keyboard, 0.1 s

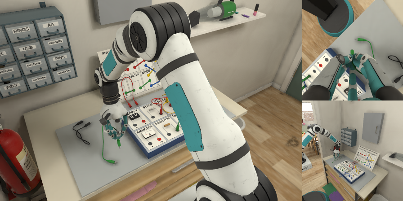R -130 683 615, 10 96 -25, -43 27 86, 4, tips 0 -10 148, 11 -4 148, 5 7 146, -7 10 148, -10 -2 147. Base. Camera 811, 1 63 77, 100 -1 0

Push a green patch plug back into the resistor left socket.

> d16 r11 w8 i1 q4 j1 x4
